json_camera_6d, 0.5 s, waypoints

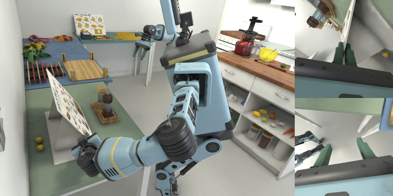R -69 -297 1411, -41 91 9, -75 -39 54, 66. L -266 166 844, -37 -25 90, -81 56 -17, 7. Base. Camera 678, 11 -87 -49
{"right": {"position": [-0.069, -0.297, 1.411], "rotation": [-0.522, -0.154, -0.839, -0.748, -0.390, 0.538], "gripper": 0.066}, "left": {"position": [-0.266, 0.166, 0.844], "rotation": [0.456, 0.792, 0.407, -0.812, 0.557, -0.175], "gripper": 0.007}, "base": [0.000, 0.000, 0.000]}

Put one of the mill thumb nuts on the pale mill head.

{"right": {"position": [-0.069, -0.297, 1.411], "rotation": [-0.522, -0.154, -0.839, -0.748, -0.390, 0.538], "gripper": 0.066}, "left": {"position": [-0.264, 0.164, 0.846], "rotation": [0.455, 0.792, 0.406, -0.811, 0.558, -0.178], "gripper": 0.000}, "base": [0.000, 0.000, 0.000]}
